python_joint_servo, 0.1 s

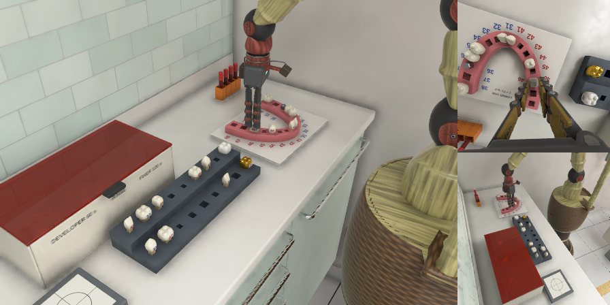R joints 11 13 30 97 0 40 -26, 559 -98 79, 1 0 -100, -26 97 0, 23. Torso joints 260. Camera 30 828 710, 45 -68 -58, -83 -56 0
arm.servo_j([0.187, 0.221, 0.517, 1.696, 0.006, 0.696, -0.457])
arm.gripper.move(0.023)
torso.move(0.260)

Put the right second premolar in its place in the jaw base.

arm.servo_j([0.146, 0.174, 0.490, 1.709, 0.005, 0.759, -0.494])
arm.gripper.move(0.037)
